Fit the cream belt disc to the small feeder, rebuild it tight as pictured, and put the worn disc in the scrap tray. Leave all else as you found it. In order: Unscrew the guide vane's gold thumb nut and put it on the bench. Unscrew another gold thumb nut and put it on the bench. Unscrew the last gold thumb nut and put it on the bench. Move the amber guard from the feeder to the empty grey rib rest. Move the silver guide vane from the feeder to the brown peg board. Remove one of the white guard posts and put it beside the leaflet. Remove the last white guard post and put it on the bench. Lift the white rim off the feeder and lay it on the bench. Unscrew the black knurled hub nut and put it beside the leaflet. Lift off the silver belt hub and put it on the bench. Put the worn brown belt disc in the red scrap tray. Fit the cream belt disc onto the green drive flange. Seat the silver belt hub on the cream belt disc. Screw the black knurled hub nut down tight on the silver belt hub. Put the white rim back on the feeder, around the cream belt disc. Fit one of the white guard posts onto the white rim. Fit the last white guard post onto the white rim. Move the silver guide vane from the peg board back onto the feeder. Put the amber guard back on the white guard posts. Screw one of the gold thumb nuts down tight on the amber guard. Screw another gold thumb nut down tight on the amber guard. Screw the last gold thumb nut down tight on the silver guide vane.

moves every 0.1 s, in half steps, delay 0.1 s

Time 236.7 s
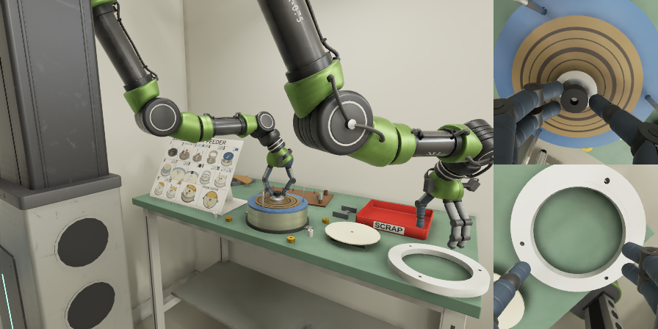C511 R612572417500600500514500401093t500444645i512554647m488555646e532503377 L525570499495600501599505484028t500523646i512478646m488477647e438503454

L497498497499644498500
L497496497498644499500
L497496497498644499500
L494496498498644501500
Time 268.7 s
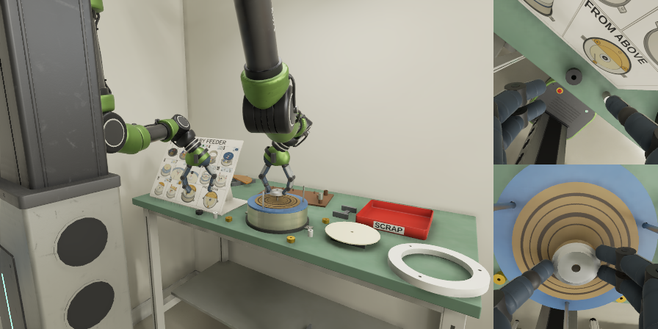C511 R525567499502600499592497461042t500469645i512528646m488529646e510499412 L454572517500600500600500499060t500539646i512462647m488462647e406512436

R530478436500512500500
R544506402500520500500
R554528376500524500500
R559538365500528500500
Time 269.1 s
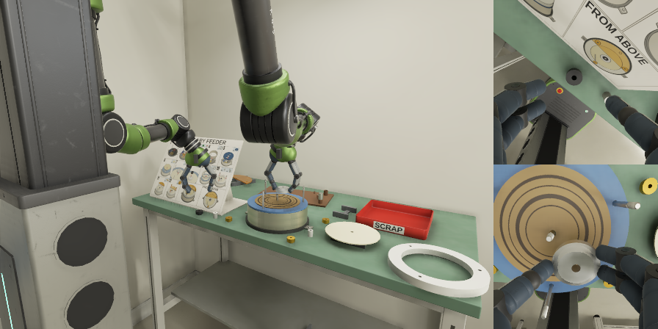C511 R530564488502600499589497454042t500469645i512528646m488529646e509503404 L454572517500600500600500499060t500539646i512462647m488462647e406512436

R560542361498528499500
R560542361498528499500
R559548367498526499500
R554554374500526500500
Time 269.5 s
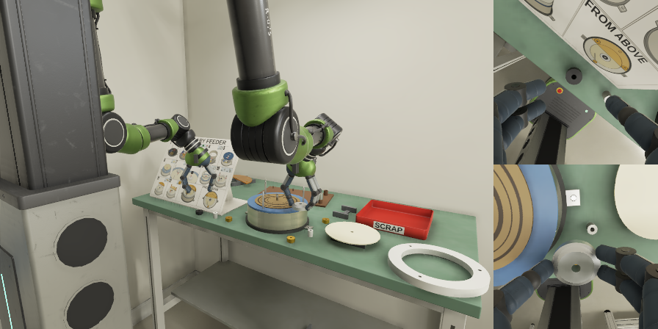C511 R540572465502600499580498440042t500469645i512528646m488529646e505509386 L454572517500600500600500499060t500539646i512462647m488462647e406512436

R543564398500522500500
R529576431
R513580464
R505574485
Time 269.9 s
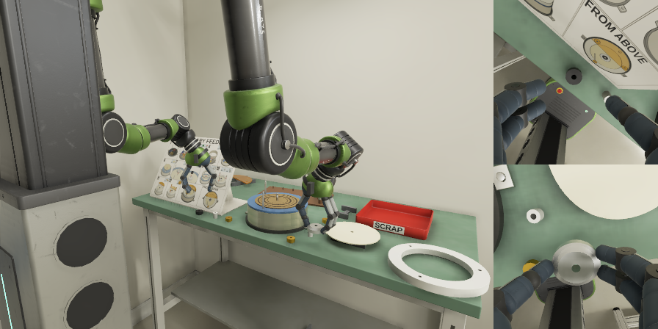C511 R547583449501600499573498431042t500469645i512528646m488529646e502511376 L454572517500600500600500499060t500539646i512462647m488462647e406512436

R502558494
R501540498
R498524499
hold
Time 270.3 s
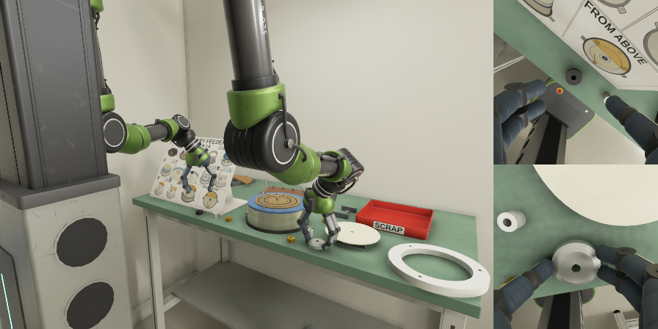C511 R548593448501600498572498431042t500469645i512528646m488529646e503511377 L454572517500600500600500499060t500539646i512462647m488462647e406512436

hold
hold
hold
Rt500507499i500494499m500494499 L526494495500508494500t500496500i500504500m500504500
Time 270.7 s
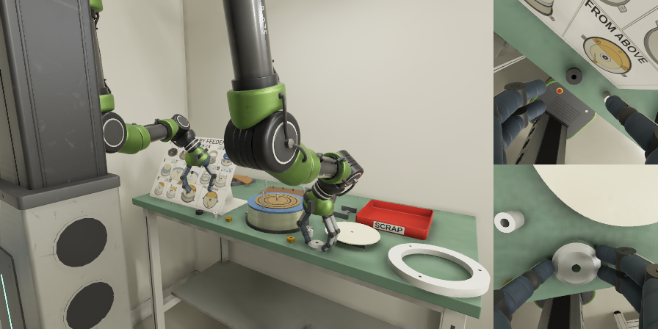C511 R548593449502600499572498431042t500470645i512528646m488529646e503511377 L454572517500600500600500499060t500539646i512462647m488462647e406512436

Rt500502500i500498500m500498500 L555490491500518487500t500488500i500512500m500512500
R499500498t500499500i500501500m500501500 L589484487498530479500t500488500i500512500m500512500
R499496498t500498500i500502500m500502500 L613480484496540472500t500498499i500502499m500502499
R499480498t500496500i500503500m500503500 L629476482493544469500t500494499i500505499m500505499
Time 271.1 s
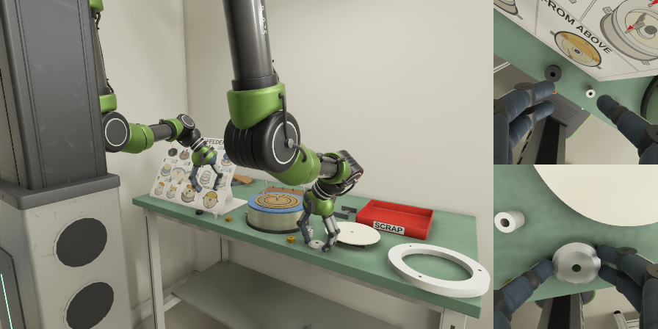C511 R548593448501600499572498431044t500469645i512529647m488530647e503511377 L464570516508600499599492488040t500529646i512472647m488472647e407512438

R499460502t500496500i500504500m500504500 L637474483491546466500t500498500i500502500m500502500
R497442518505498504500t500493500i500508500m500507500 L639474481489546467500t500493499i500506499m500506499
R492434539509496511500 L639474483487546467500t500491498i500507499m500507499
R488430569517494520500 L632476483486546469500t500499500i500501500m500501500
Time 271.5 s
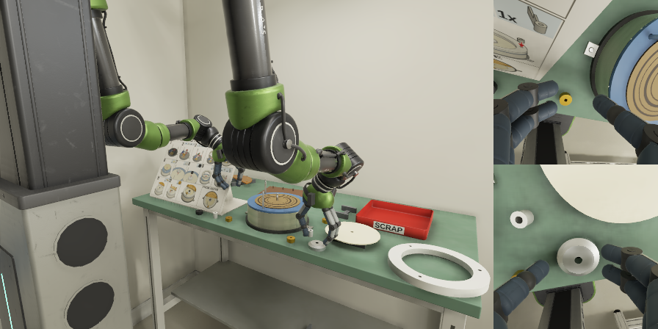C511 R547587450501600500573499431055t500463645i512535647m488536647e502511377 L487567513524596490589474464033t500525645i512475646m488475646e413510449

R484428595524492526500 L622480484485542473500t500503501
R481428613526490531500 L595496489487532480500
R479428619530490534500 L563512492490522484500
R479428619530490534500 L531516495
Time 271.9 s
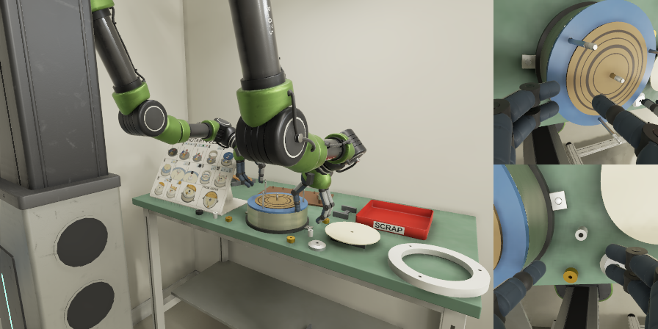C511 R544575466486598512575519436060t500461645i512538647m488538647e508509383 L507564511534591476574458447033t500526645i512476646m488476646e425505463

R478434608528490531500
R480458586522492525500 L501502496
R486486561516494517500
R492502533
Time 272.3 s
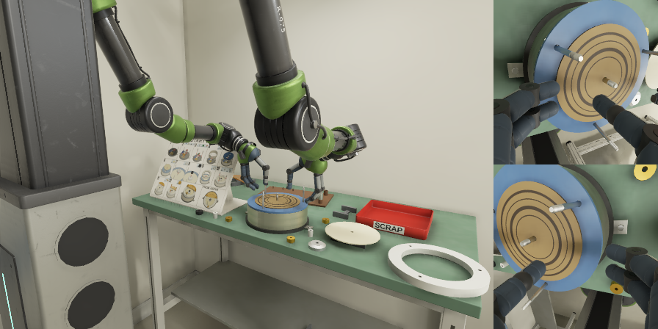C511 R541566484468592524573540444060t500461645i512538647m488538647e516505394 L510566510535590473571455446033t500526645i512476646m488475646e428503466

hold
R499500504501500502500
hold
hold
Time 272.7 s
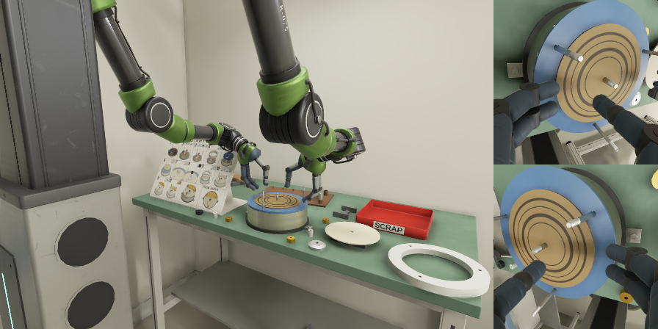C511 R540567487465590526572544446060t500461645i512538647m488538647e519503398 L510566510536590473571455446033t500526645i512476646m488475646e428503466

hold
R499498498
Rt500504501i500496500m500496500
R499502498t500512501i500488500m500488500 L498500499
R499504498t500512500i500488500m500488500 L498502499
R498506499t500502500i500498500m500498500 L501506498
